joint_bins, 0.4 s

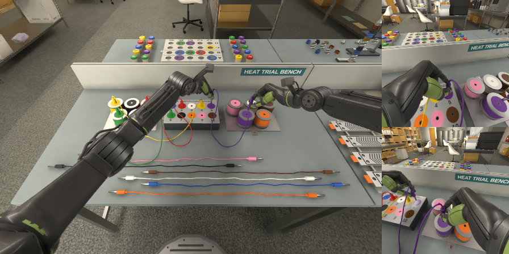R joints 86 58 -107 86 97 -14 38, 611 -247 131, 14 60 -79, 99 -10 11, 2, tips 14 35 125, 16 59 126, 7 45 62, -10 43 56, -22 42 51. L joints 58 -1 -46 54 33 -47 56, 681 -89 118, 9 -61 -79, -100 -9 -4, 3, tips 15 -32 125, 17 -56 126, 7 -45 63, -10 -43 56, -22 -42 51. Torso joints 427. Base. Head 0 50. Camera 101 -3 591, 64 0 -77, 0 -100 0

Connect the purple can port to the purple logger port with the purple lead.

115 125 140 118 155 118 103 0 128 128 128 128 128 128 128 128 128 128 128 128 128 128 128 132 129 116 120 140 134 133 0 128 128 128 128 128 128 128 128 128 128 128 128 128 128 128 128 128 128 128 128 128
